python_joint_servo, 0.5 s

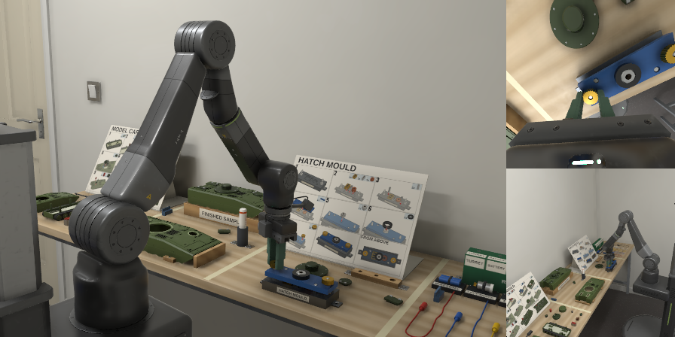R joints 2 42 99 1 39 -164, 494 -78 65, 0 1 -100, -32 -95 -1, 26. Torso joints 465. Base. Camera -489 -840 593, 74 64 -22, 66 -75 2
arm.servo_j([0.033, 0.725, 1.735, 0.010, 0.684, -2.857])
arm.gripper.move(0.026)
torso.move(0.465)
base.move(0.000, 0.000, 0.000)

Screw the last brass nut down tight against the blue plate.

arm.servo_j([0.033, 0.726, 1.736, 0.012, 0.681, -2.559])
arm.gripper.move(0.000)
